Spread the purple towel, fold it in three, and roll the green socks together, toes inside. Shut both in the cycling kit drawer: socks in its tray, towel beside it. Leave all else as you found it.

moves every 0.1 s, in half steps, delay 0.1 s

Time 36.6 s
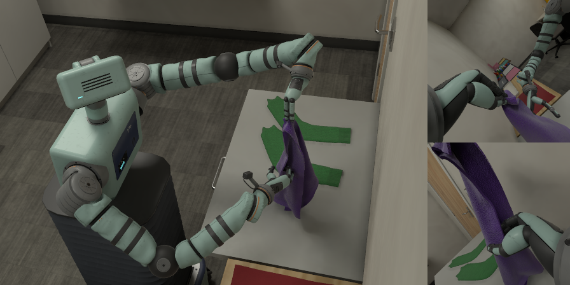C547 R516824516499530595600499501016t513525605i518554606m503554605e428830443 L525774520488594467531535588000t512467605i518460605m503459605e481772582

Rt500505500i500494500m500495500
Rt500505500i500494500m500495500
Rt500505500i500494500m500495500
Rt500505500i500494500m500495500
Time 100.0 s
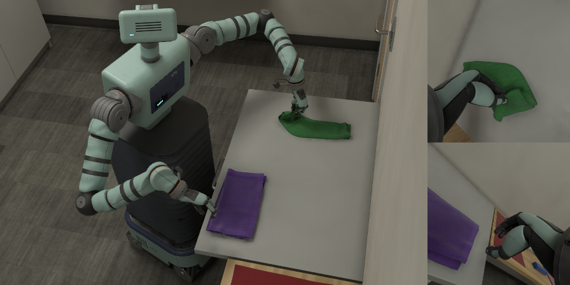C547 R457857502527595487586470458030t513518605i518561605m503561605e357852517 L543874627463588530435453560000t513465605i519457606m503460606e520818698

L527530452525476525500m501512493
L520522467517482518500
L510510484510490508500t503476487i498516492m501506495
L501500496502496501500t501494496i499502498m500496499
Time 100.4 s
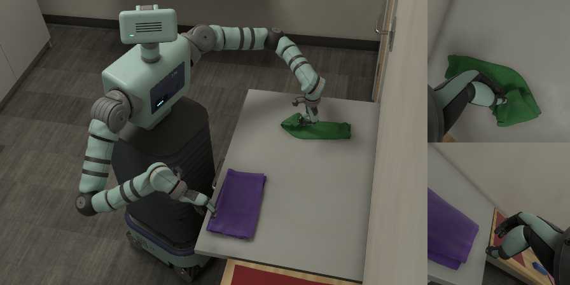C547 R457857502527595487586470458030t513518605i518561605m503561605e357852517 L547879619446577535437436543000t513465605i518457606m504460606e525822683

Lt500507499i500490500m499489500
Lt500509500i500488500m499488500
Lt500510500i500491499m499489500
Lt500505500i500497499m500496500
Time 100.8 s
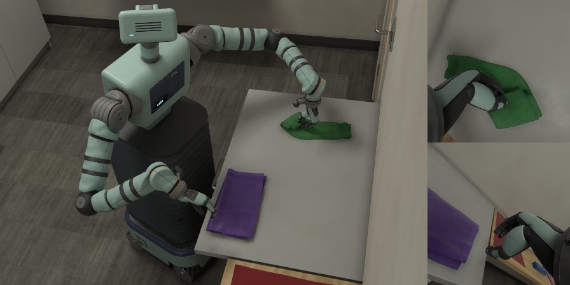C547 R457857502527595487586470458030t513518605i518561605m503561605e357852517 L547879619446577535436436542011t513472604i518448606m503449605e525823681

Lt500501500i500501500
L500494500t500504500i500497500m500497500
L511480493496500492500t500509500i500491500m500491500
L522464486489500483500
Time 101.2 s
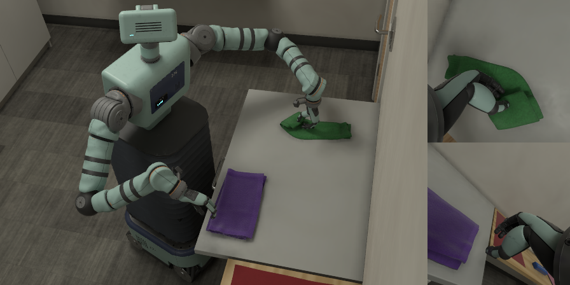C547 R457857502527595487586470458030t513518605i518561605m503561605e357852517 L548878618448578534435438543023t513478604i518443605m503443605e525822681

L511456493481500470500
L494452504474500459500
L483454513471500456500
L476460519469500456500e467486579
